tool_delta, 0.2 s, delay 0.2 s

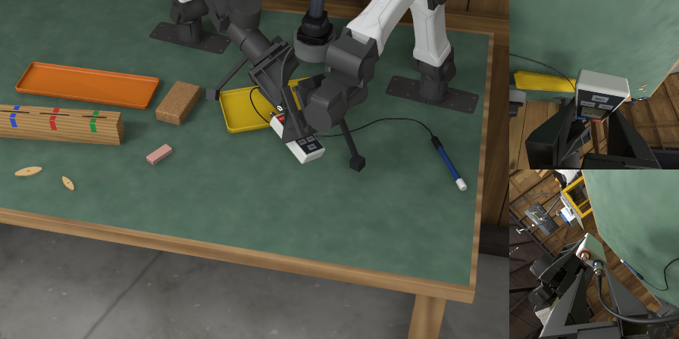R 5 1110 1244, 59 26 -77, 16 89 43, 34. L 42 1133 1177, -60 68 42, -73 -26 -63, 55. Camera 1250, -3 72 69, 100 4 0

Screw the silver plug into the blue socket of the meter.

R501507506498500427493 L500500500500500500490
